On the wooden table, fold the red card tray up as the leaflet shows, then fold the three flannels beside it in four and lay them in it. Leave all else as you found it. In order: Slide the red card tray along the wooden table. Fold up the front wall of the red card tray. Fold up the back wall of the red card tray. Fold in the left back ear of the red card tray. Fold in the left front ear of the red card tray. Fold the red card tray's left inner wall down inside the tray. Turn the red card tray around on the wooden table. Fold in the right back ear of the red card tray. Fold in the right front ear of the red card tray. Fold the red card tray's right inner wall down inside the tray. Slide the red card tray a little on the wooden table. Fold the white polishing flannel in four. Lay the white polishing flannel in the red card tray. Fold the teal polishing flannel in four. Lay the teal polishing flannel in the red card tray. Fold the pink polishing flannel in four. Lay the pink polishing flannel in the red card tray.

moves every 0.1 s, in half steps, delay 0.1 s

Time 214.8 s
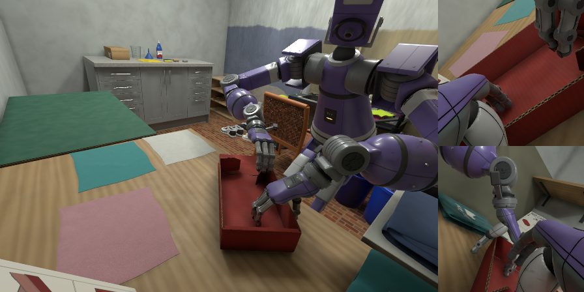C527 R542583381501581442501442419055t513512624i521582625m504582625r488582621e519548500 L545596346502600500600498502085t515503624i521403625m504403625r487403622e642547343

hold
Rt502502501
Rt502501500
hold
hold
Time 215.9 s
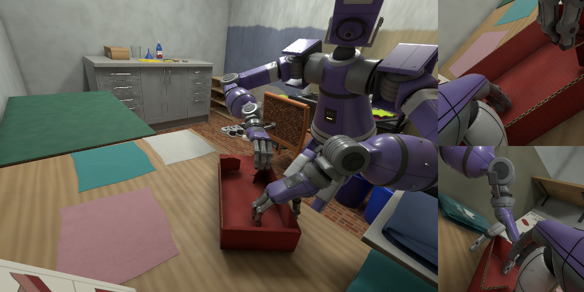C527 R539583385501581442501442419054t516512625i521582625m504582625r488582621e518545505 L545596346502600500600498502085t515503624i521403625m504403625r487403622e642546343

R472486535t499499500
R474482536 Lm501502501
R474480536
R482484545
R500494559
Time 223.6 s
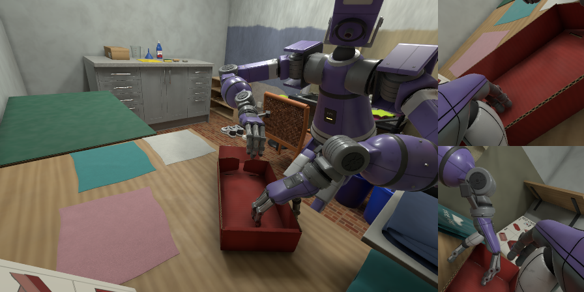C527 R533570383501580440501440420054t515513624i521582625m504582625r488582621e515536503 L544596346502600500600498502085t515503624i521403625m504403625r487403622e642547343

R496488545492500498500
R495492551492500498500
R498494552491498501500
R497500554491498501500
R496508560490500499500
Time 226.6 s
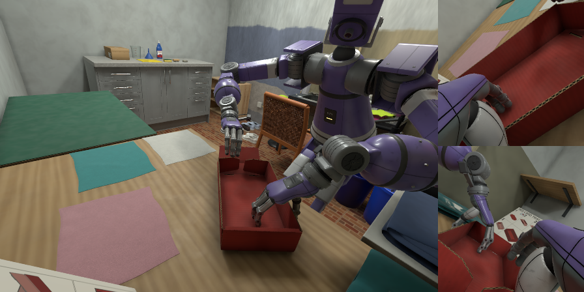C527 R519582396501581441501441419054t515513624i521582625m504582625r488582621e517535514 L545596346502600500600498502084t515503624i521403625m504404625r487403622e642547343

R496504479500508500500 Lm499501501
R497502478500508500500
R499500472500512500500e497508478
R501502468500518500500
R497500466500522500500
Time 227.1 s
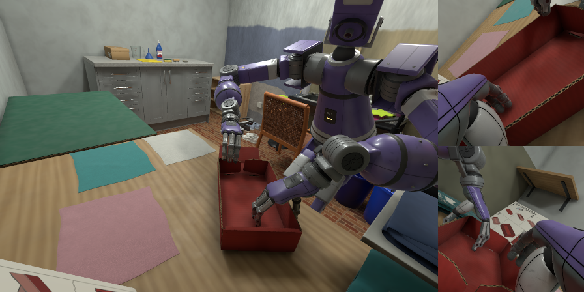C527 R518583390497581442495442419055t515512624i521582625m504582625r488582621e517538509 L545596347502600500600498502084t515503624i521403625m504404625r487403622e642547343

R493502464501524502500t500500501 Lm500501502
R486500468501522502500
R484500472500520500500
R480502477498516501500 Lm500500501
R481502481498514501500
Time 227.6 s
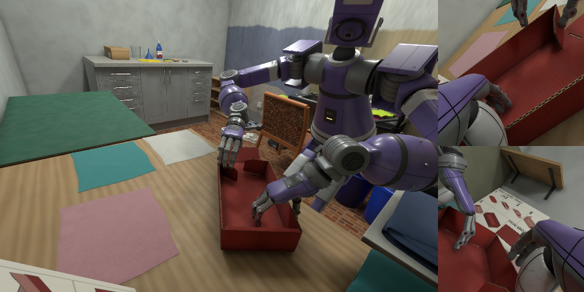C527 R515583381485582444478442421056t515511625i521582625m504582625r488582621e517543500 L545596346502600500600498502084t515503624i521403625m504404626r487403622e642547343

R483500485500510500500t499501500
R486500490
R487500492
R488500493t499502499 Lm500500501
R492500495
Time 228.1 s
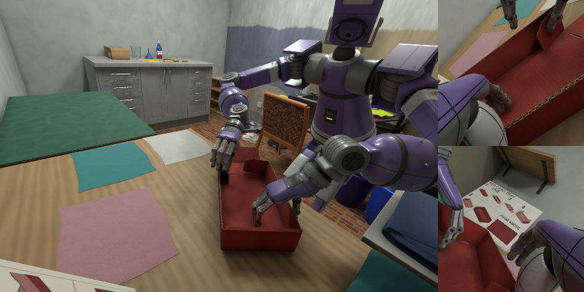C527 R511583378481581445473442423056t515511625i521582625m504582625r488582621e518545496 L545596346502600500600498502084t515503624i521403625m504404626r487403622e642547343

Lm501499501
hold
hold
Lm500499500
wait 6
R493502497t500501501 Lm500499502
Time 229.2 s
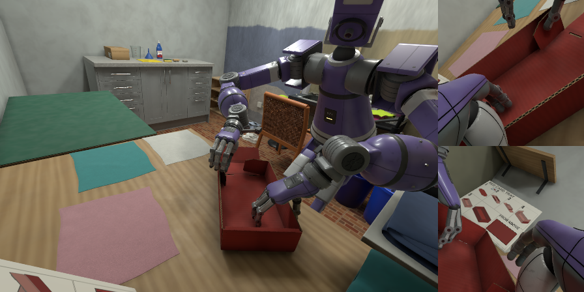C527 R510583377481581445473442423055t515512624i521582625m504582625r488582621e517544496 L545596346503600500600497502085t515503624i521403625m504403625r487403622e642547343

R490502495
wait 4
Rt499501499
hold
hold
R501500502500498500500
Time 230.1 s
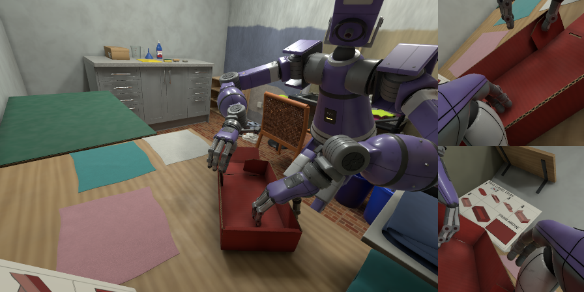C527 R509583377481581445473442423055t515512624i521582625m504582625r488582621e517544496 L545596346502600500600498502085t515503624i521403625m504404625r487403622e642547343

R519500511500490500500
R536502522500482500500
R534502526500480500500e497484528
R519502526500482500500t500499500 Lm499498501
R514500525500484500500
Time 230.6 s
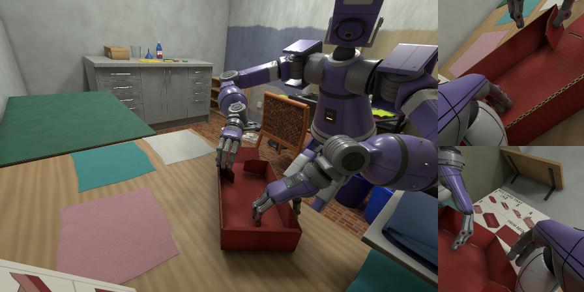C527 R515583381487581443482441421054t515513624i521582625m504582625r488582621e517543500 L545596346502600500600498502085t515503624i521403625m504403626r487403622e642546343

R515502526502484499500
R515500531502484499500 Lm500498500
R517502534500482500500
R517500537499482498500
R521500532499482498500
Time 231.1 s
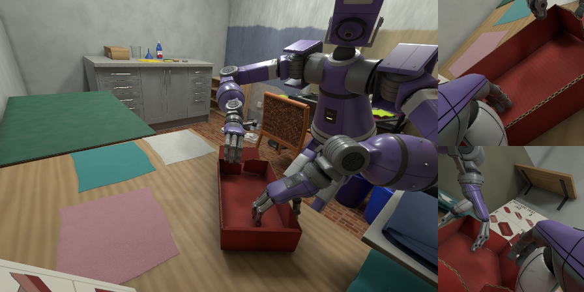C527 R520583389496581442495442419055t515512624i521582625m504582625r488582621e517539508 L545596346502600500600498502085t515503624i521403625m504403625r487403622e642546343

R538502521
R557502511 Lm500498501
R568500506
R565500501502498499500
R545502485502496499500 Lm500498502
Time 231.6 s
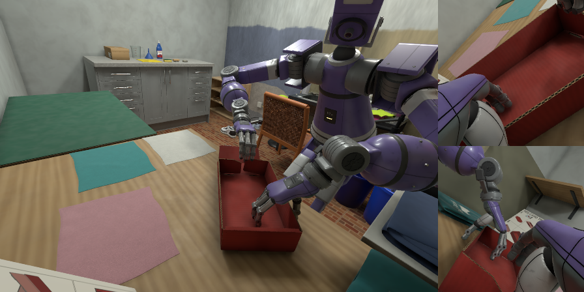C527 R533583395501581441501441419055t515512624i521582625m504582625r488582621e519540514 L545596346503600500600497502085t515503624i521403625m504403625r487403622e642546343

R520502468500492500500
R504502462500488500500
R500500464500486500500
R503500465500484500500
R508500464500484500500
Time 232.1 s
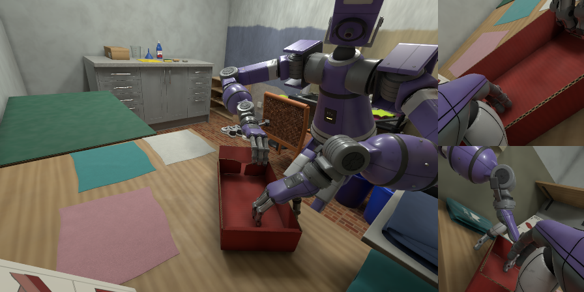C527 R539583387507581442509442419056t515511624i521582625m504582625r488582621e516539503 L545596346502600500600498502085t515503624i521403625m504403626r487403622e642546343

R513500468500484500500
R516502473500486500500t500501501
R516502480500486500500
R516500485500488500500t501501501
R517500486500492500500 Lm499498500
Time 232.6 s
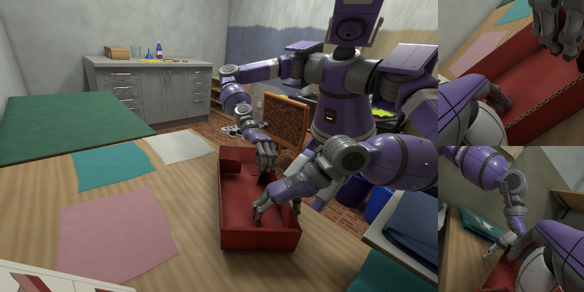C527 R543583380514581443520442421056t515511625i521582625m504582625r488582621e515536495 L545596346502600500600498502085t515503624i521403625m504403626r487403622e642546343

R516500487t501502500
R512500490
R512500492t501502499 Lm500498501
Rt501502499
R503502498
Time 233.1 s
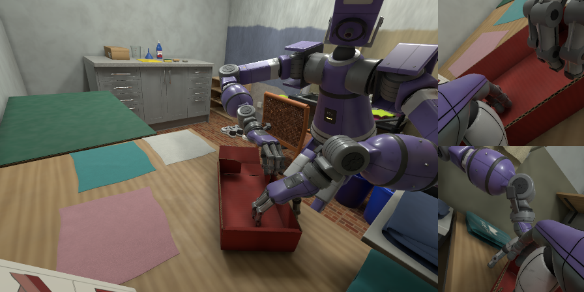C527 R547583377516581444522442422056t515511625i521582625m504582625r488582621e515536491 L545596346503600500600497502085t515503624i521403625m504403625r487403622e642546343

R502502499
Rt502503500
Lm500497501
hold
Rt503503500
hold
hold
Rt504504501 Lm500497502
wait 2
R482500509502508499500
R464500521502516499500
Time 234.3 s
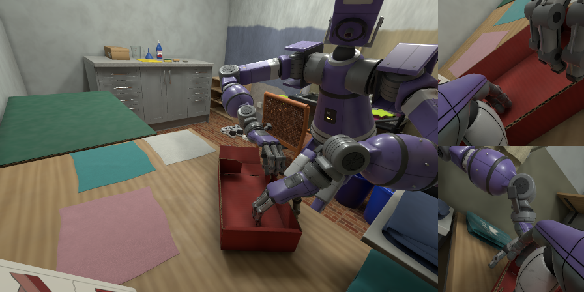C527 R547583378516581444522442422055t515512625i521582625m504582625r488582621e515536491 L545596346502600500600498502084t515503624i521403625m504404626r487403622e642546343

R459502536499522498500
R464502547500522500500t501500499 Lm500496500
R475498545500518500500t499498499
R480496539500516500500t498497500e507502548
R482494535500514500500e506498542
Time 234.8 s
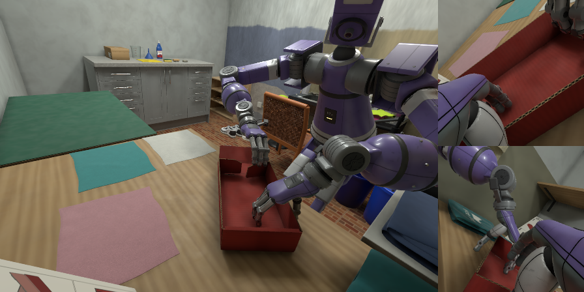C527 R538582388506581442507442419053t517514624i521582625m504582625r488582621e516539505 L545596346502600500600498502085t515503624i521403625m504403625r487403622e642546343

R485494536500512500500e507498541
R491488544500508500500
R495480551
R499480553 Lm499497501
R499482553
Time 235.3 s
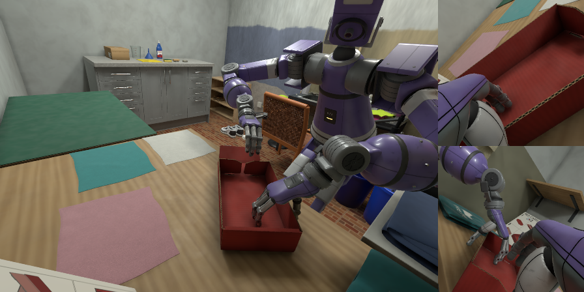C527 R536578402501581441501441419055t516512625i521582625m504582625r488582621e519535521 L545596346502600500600498502085t515503624i521403625m504403625r487403622e642547343

R498490556
R499500558
R501506557
R499510558
R498530549
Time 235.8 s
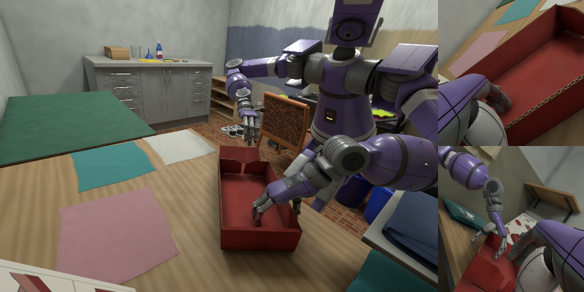C527 R536577417501581441501441419055t516512625i521582625m504582625r488582621e525532534 L545596346502600500600498502085t515503624i521403625m504403625r487403622e642547343

R500550536
R499554510 Lm500497501
R498548487
R499530477
R499514477
